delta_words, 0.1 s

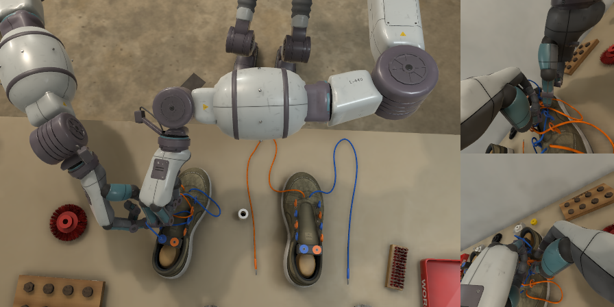R -188 919 123, 84 53 -6, -29 35 -89, 3, tips 21 41 154, 24 75 155, 9 55 93. L -145 915 112, 14 86 -49, 33 42 84, 0, tips 24 -49 133, 28 -65 136, 9 -55 80. Base. Camera 1023, -1 96 27, 100 1 0

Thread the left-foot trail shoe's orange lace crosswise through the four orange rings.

R left 11 up 2 away 2 tipaway 0 open 1t501499500i500500500m500499500 L right 2 up 1 tipaway 1 tipleft 1t502491495i502509494m500499499
